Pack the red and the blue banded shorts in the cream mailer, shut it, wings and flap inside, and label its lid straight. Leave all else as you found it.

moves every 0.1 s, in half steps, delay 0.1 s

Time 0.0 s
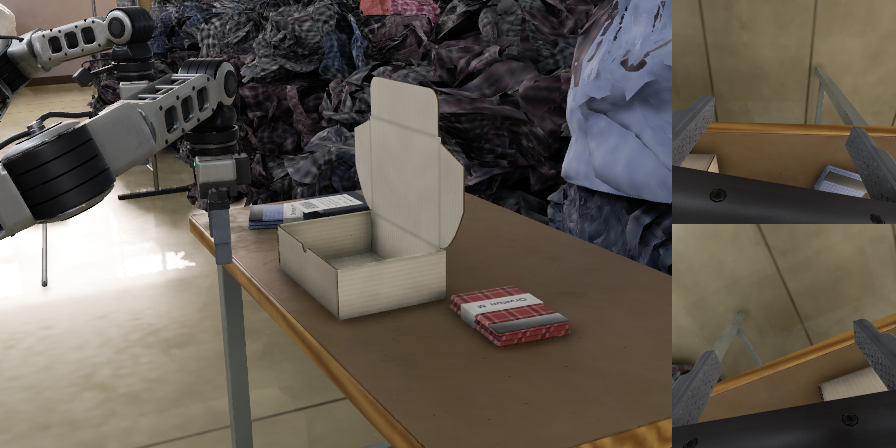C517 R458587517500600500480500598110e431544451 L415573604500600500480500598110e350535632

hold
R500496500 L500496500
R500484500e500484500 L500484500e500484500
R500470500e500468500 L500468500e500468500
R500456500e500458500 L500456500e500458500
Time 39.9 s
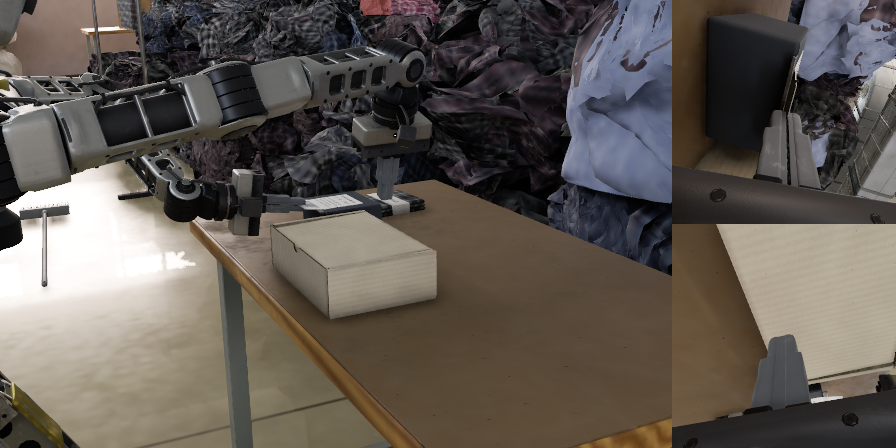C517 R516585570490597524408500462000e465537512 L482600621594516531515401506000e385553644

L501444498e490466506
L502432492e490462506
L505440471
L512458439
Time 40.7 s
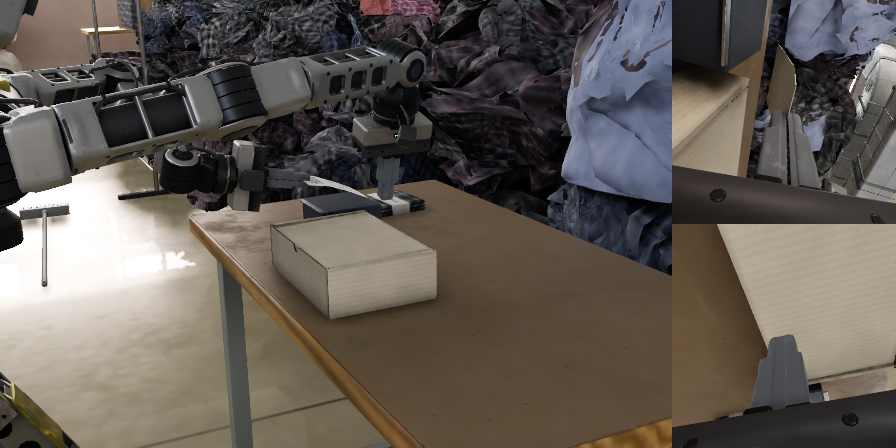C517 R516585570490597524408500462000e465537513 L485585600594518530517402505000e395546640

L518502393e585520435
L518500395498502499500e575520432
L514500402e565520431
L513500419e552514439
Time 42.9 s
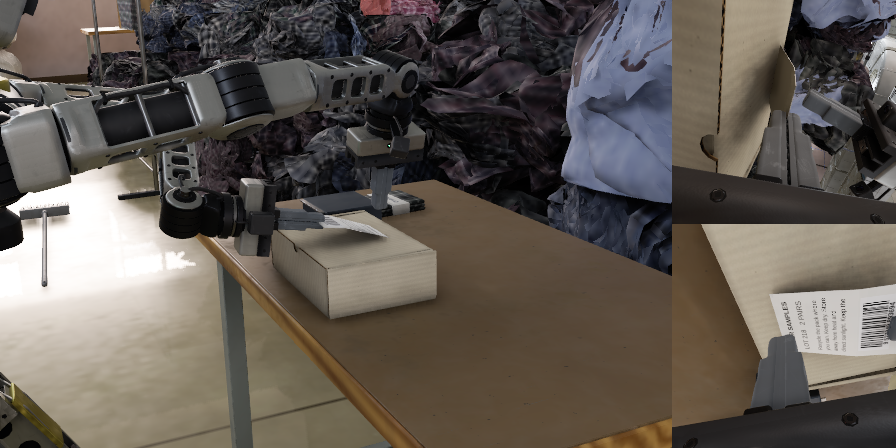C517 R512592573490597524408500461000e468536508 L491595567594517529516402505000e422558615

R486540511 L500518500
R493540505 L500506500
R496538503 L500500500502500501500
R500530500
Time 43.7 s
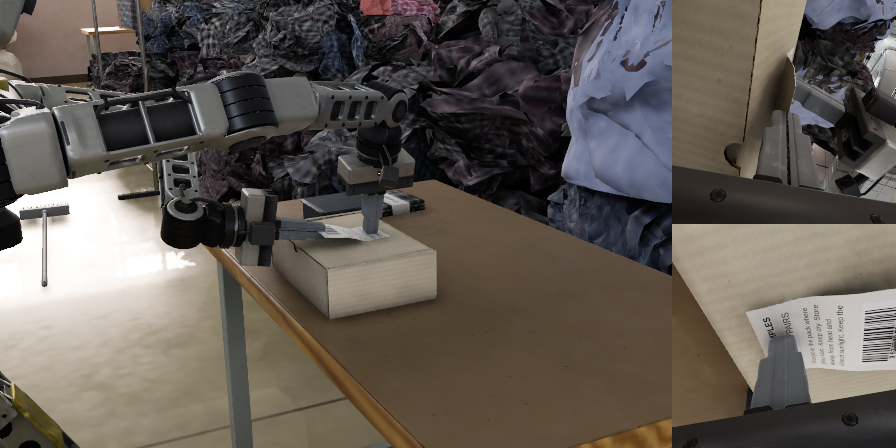C517 R510600574490596525408501462000e469540507 L491597567594517529517402505000e422560615

L502502501
hold
hold
hold
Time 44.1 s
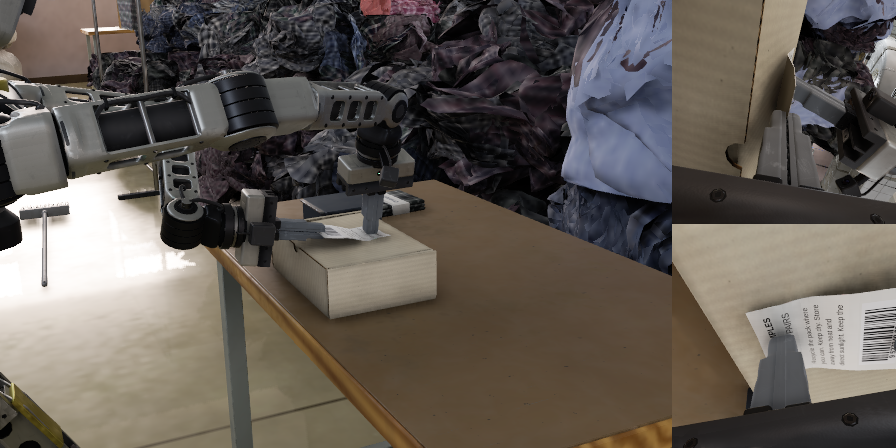C517 R510600574491596525408501462000e469540507 L491597567594517529517402505000e422560615

R500528500 L502500501500500500512
R500536500497500501500
R498538499 L502502501
R498538499496498503500
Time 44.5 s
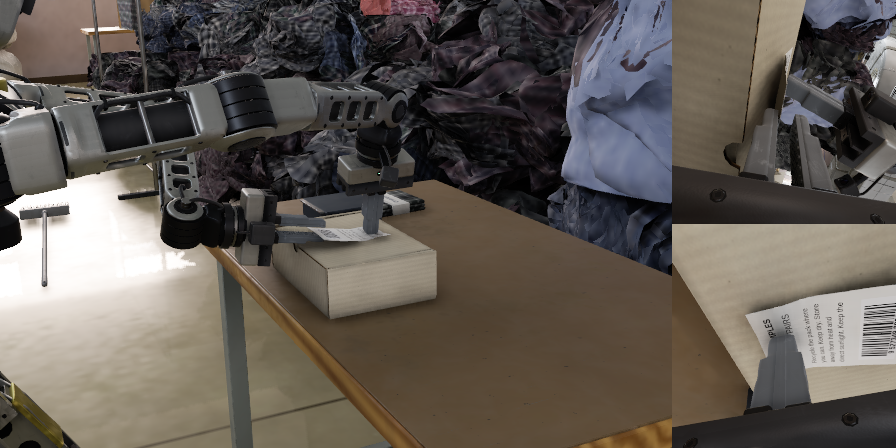C517 R510601574491597525407501462000e469540507 L491597567594517529516401505012e422560615

hold
R498534499 L500502500
R498516499 L482498496
R496498498 L464494491
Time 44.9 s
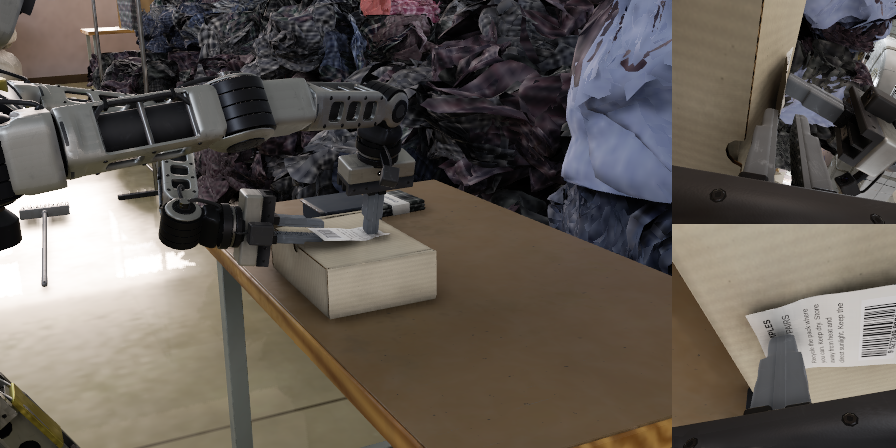C517 R510601574490597524408500462000e468540508 L490597566594517529516401505012e422560615

R478492491 L457490492
R457488483 L458486495498498499500
R454490480 L460484505e495490511
R469504487 L461476530
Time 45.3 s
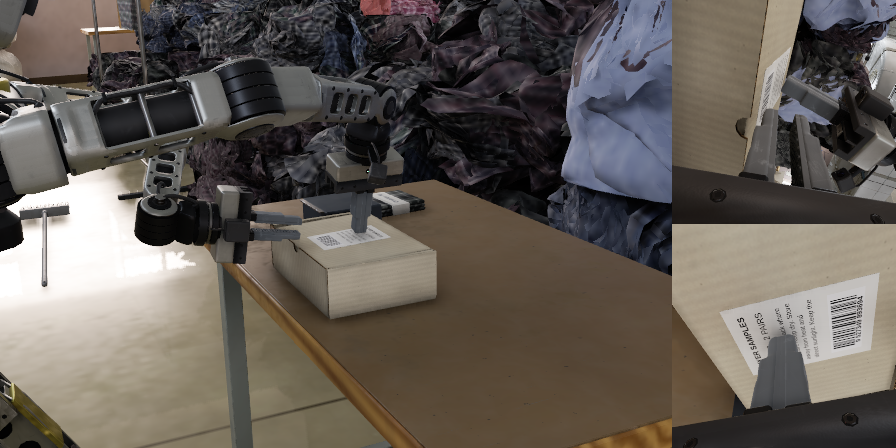C517 R503599571490597523408500461000e472533498 L480594565594517530517402506012e420560617

R485520495 L461468552
R496530498 L467468553
R500532500 L476476540
R500534500 L490490522
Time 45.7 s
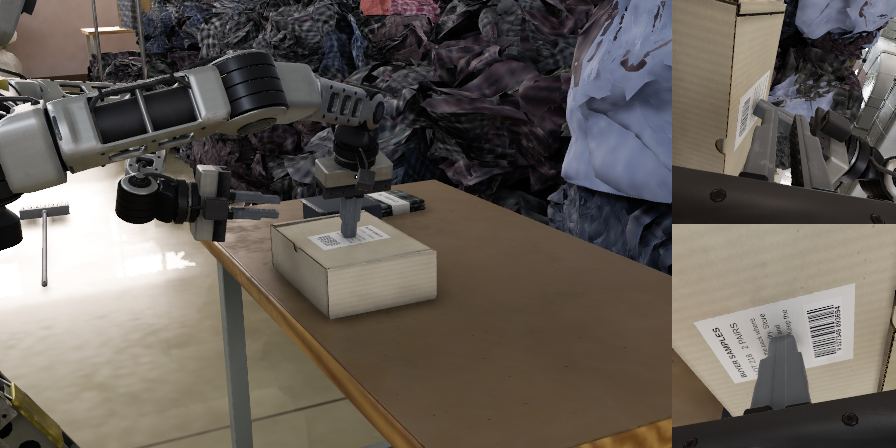C517 R501601571490597524408500462000e473533496 L473588574594517530516401506012e414555625

L500500509500500500500
hold
R498536499
hold
R498530499
R498512499
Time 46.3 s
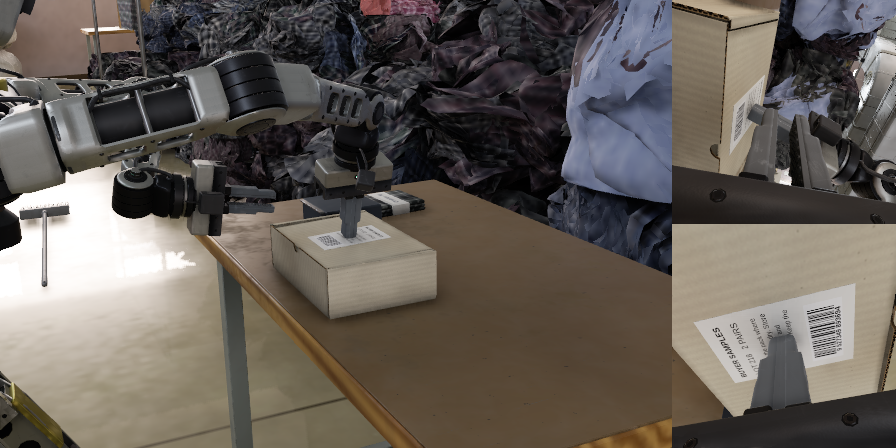C517 R501601571490597524408501462000e473533496 L472587576594517530516401506012e412554628

R493494497
R465486485
R444486477
R458502482
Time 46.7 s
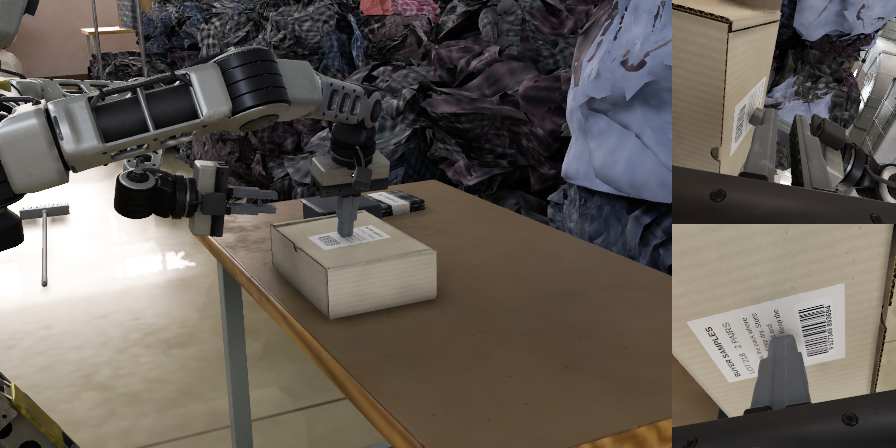C517 R496599569490597523408499461000e473528491 L472587576594517530516401506012e412554628

R483520494
R496530498
R498532499
R498532499
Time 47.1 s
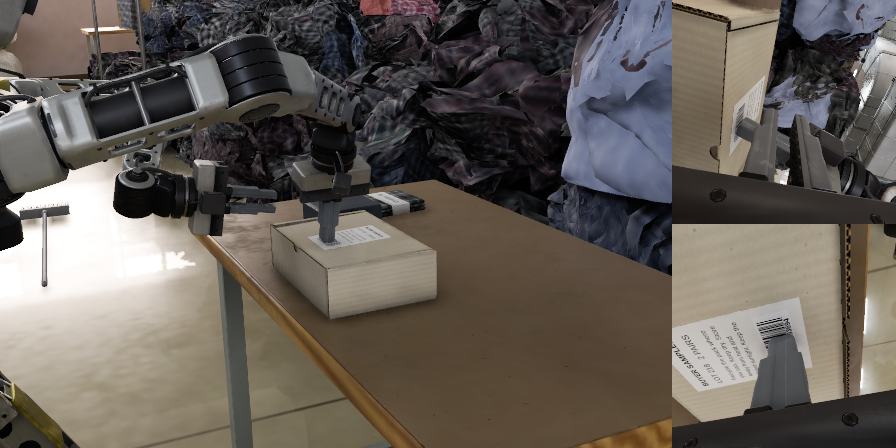C517 R493601567490597524408500461000e474528489 L472587576594517530516401506012e412554628

hold
hold
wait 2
R498528499
R498506499
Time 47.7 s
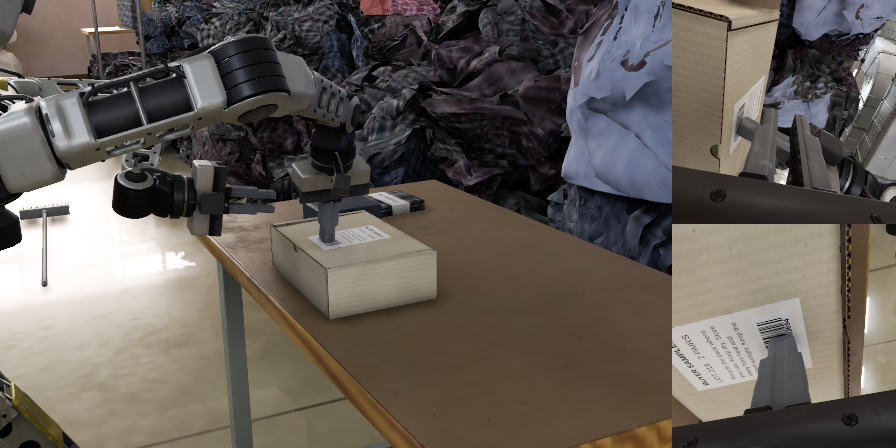C517 R493601567490597524408501461000e474528489 L472587576594517530516401506012e412554628

R498488499
R498486499
R500488500
hold
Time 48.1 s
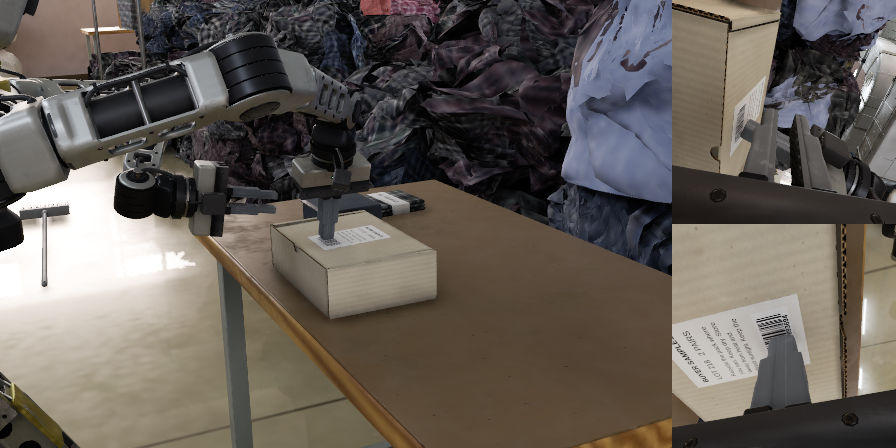C517 R492599567490597523408499461000e474527489 L472587576594517530516401506012e412554628

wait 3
L500502500
hold
hold
R500498500500500500540 L498498504500500500538
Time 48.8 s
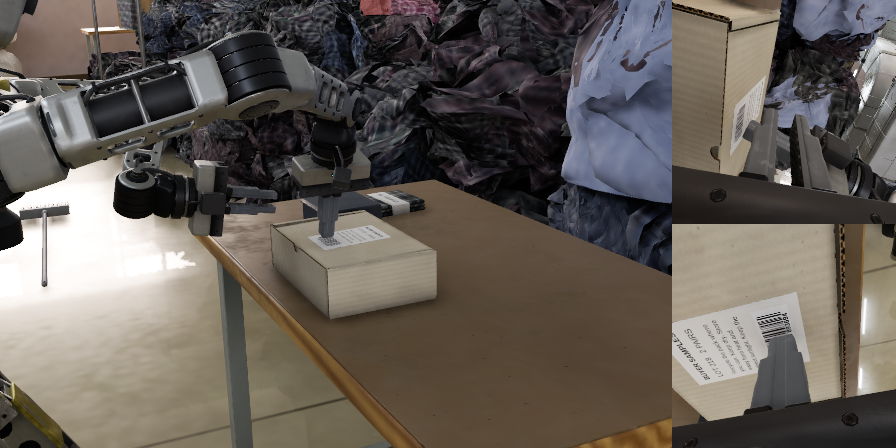C517 R492599567490597523408499461000e474527489 L472587576594517530516401506012e412554628

R503478490500502500540 L489486523e481480522
R506454478501502498540 L480472546e458464542
R512440461501500498516 L479466552
R518440449 L482470547
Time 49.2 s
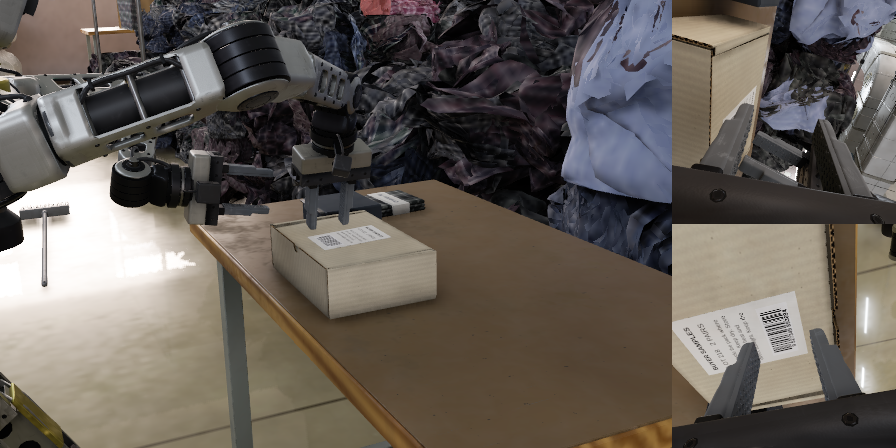C517 R493592564491597524408500462050e473524486 L469583583594517530516401506050e407550632

R523452435 L489482528
R524462427
R527468422
R528470425
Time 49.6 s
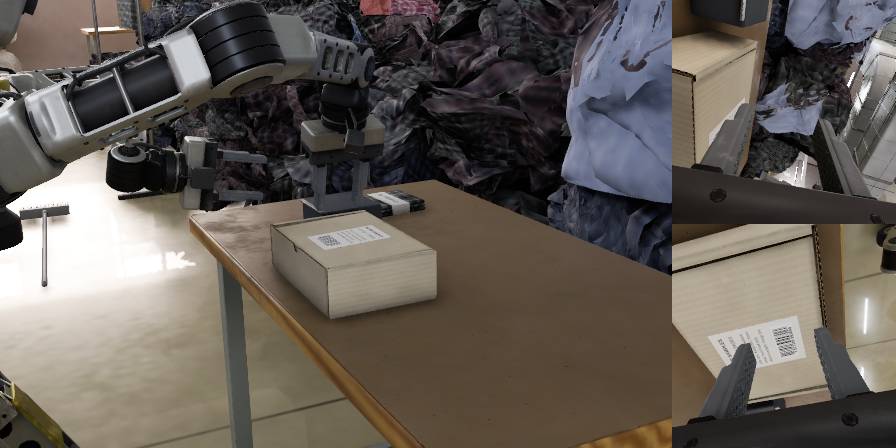C517 R499581547491597524408500462050e473518470 L467580588594517529516401506050e400546638

R523474438
R517480451
R509488473
hold
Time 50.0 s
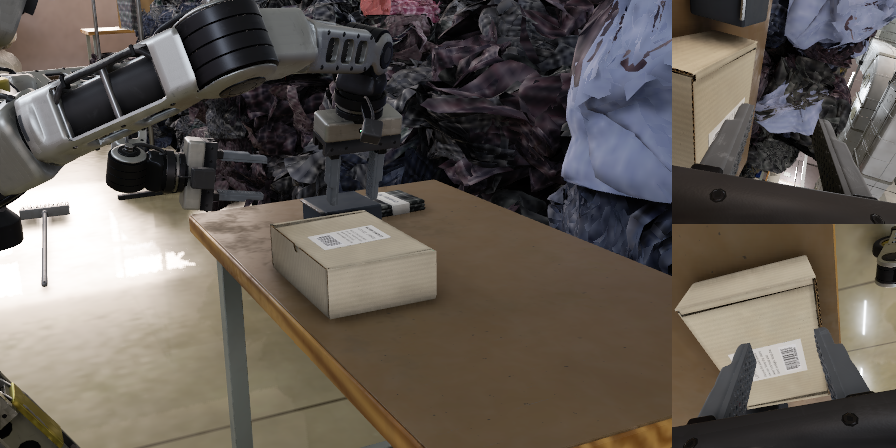C517 R503577536490597524408500462050e472517461 L467580588594517530516401506050e400547638

R500500500
hold
L500500500
hold
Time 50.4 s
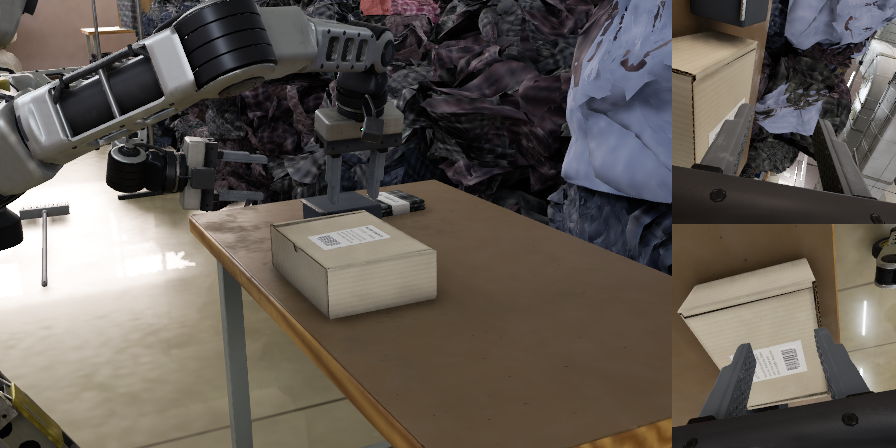C517 R503577536490597524408500462050e472517461 L467580588594517530516401506050e400547638

hold
hold
hold
hold
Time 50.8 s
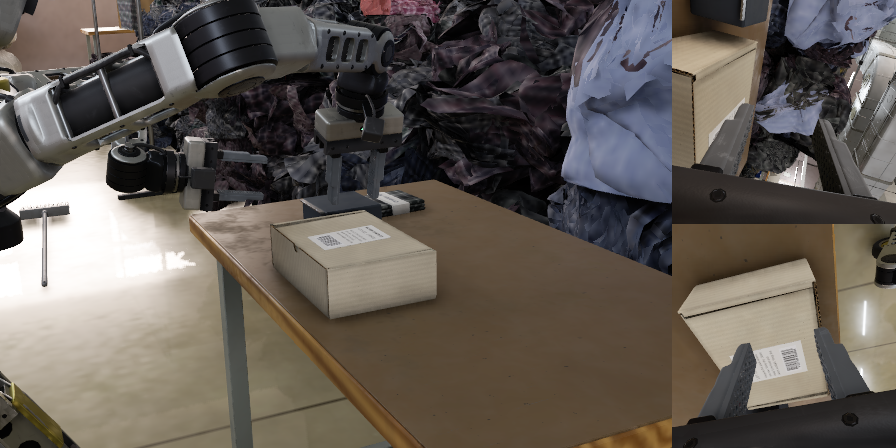C517 R503577536490597524408500462050e472517461 L467580588594517530516401506050e400547638

hold
hold
hold
hold
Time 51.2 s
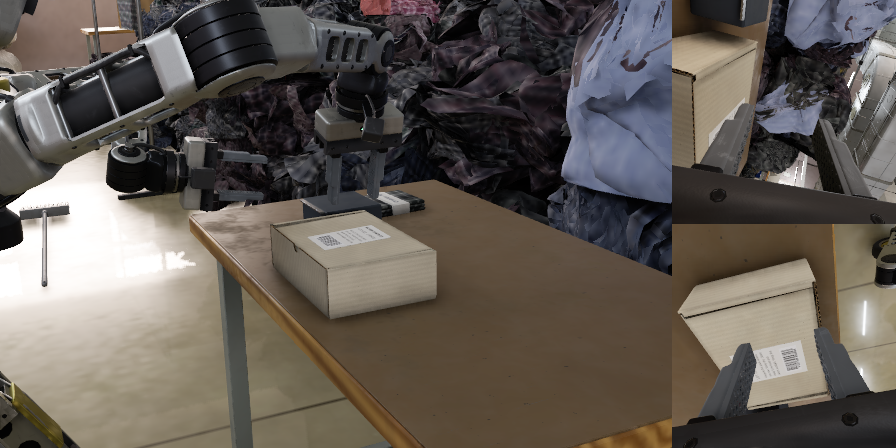C517 R503577536490597524408500462050e472517461 L467580588594517530516401506050e400547638

done
